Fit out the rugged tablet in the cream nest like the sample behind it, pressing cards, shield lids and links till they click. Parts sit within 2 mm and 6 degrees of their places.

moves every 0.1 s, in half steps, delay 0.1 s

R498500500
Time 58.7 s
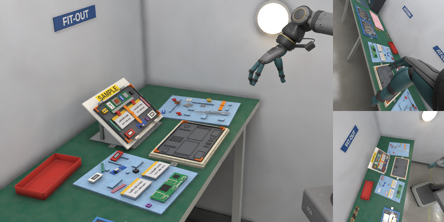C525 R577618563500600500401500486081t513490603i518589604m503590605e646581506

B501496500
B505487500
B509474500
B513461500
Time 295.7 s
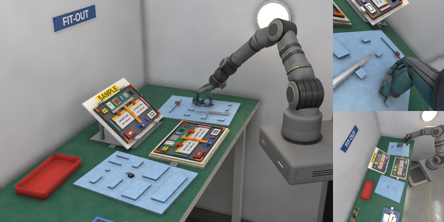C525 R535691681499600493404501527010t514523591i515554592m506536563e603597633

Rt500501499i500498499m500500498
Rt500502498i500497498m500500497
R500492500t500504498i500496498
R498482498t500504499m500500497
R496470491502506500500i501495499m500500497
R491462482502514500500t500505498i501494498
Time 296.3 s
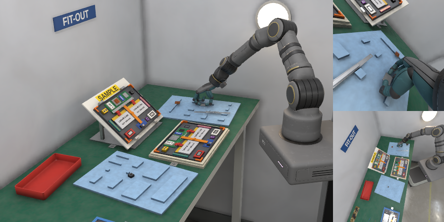C525 R535690680499600493404501527009t514523590i515554591m506536560e603596632

R483460462500530500500m500500497
R477464444500542500500
R472476429500554500500
R469490422500560500500m500500498
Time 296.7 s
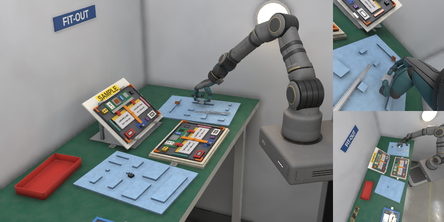C525 R533683675498600494409500542009t514523591i515554592m506536556e601589624

R472496429500556500500
R476498440500548500500
R480500449500540500500m500501498
R479502451498538500500
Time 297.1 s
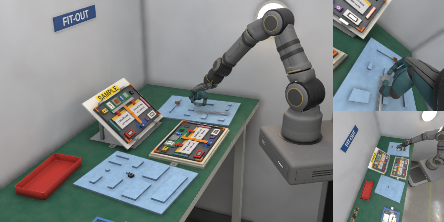C525 R528682662496600495428500570009t514523591i515554592m506536554e592582608

R479500451500536500500
R479498451500536500500e437516389
R479498451502538498500e441526382
R475500442500546498500e435548358
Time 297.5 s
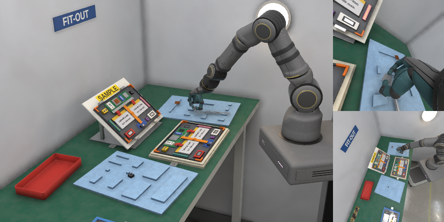C525 R524682653494600495449501586009t514523591i515554592m506537553e578583586

R469498430502556498500e436578332
R463494421502562500500
R460492416504564501500
R462494415502566500500
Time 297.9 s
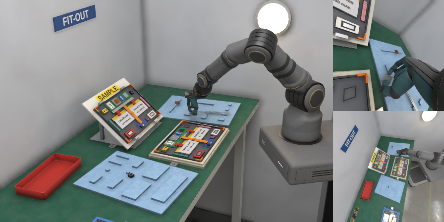C525 R520682642494600497476501597009t514523591i515554592m506537553e570594564

R464496415502566500500
R469500422500562500500
R471502431500556500500
R477508444500546500500
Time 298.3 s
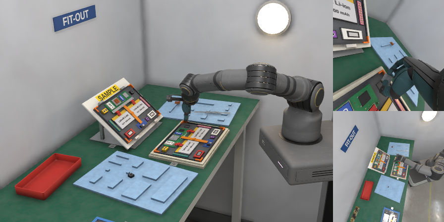C525 R514681627493600501515500599009t514523591i515554592m506537553e567612545

R483514456500536500500
R488518471500524500500
R491520482498516500500
R496516491
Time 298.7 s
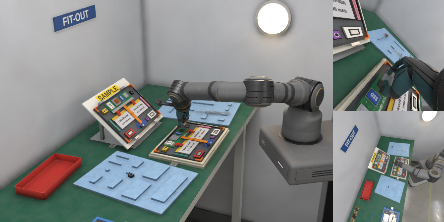C525 R510683619494600503539500592009t514523591i515554592m506537553e565620543

R499510496498504500500
hold
R498502500
hold
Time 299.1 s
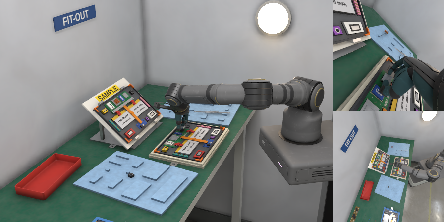C525 R509686617494600503542500591009t514523591i515554592m506537553e564621544

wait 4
R502500502
hold
hold
R500498502
hold
hold
R500500502502500502500
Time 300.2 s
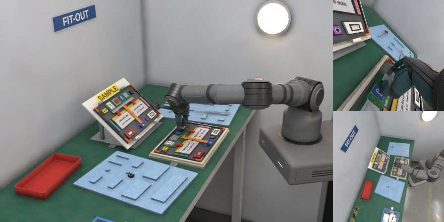C525 R509686617494600502542500591009t514523591i515554592m506537553e564621544

R502500500505498513500
R502500498509498526500
R502500498509496528500
R502502500506498522500
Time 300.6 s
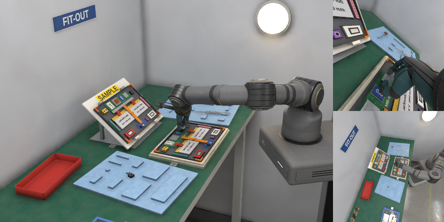C525 R509686617484599506541501591009t514523591i515554592m506537553e566621541

R500506500
R500510500
R500512500
R500512502
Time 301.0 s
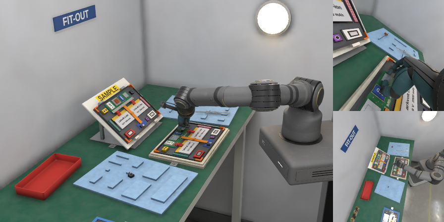C525 R509687617477597508541502591009t514523591i515554592m506537553e569621539

R500506502
hold
R500502500
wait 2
R500508500t500507497i501492497
R500512502t501513494i503487493m500500501
R500518502t502520490i504481489
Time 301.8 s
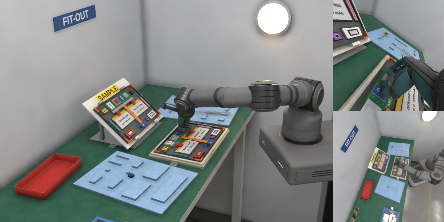C525 R509687617477597508541502591010t515523591i515553591m506537553e569621539

R500524502
R498530502
R500534502t502520490m500500499e494522499
R500534500
